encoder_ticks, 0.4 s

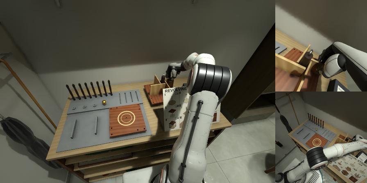R joints 31 34 80 31 44 -68, 750 -277 985, 10 10 -99, 100 0 10, 15, tips 21 48 176, 34 84 178, 9 85 178, -14 57 94, -30 55 84. Torso joints 495. Base. Camera 24 139 1568, 72 -14 -67, -19 -98 0
2404,2433,2954,2400,2553,1269,15,21,48,176,34,84,178,9,85,178,-14,57,94,-30,55,84,495,0,0,2048

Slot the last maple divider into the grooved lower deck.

2398,2468,2882,2313,2626,1294,5,21,52,176,34,79,178,9,79,178,-14,57,93,-30,55,84,495,0,0,2048
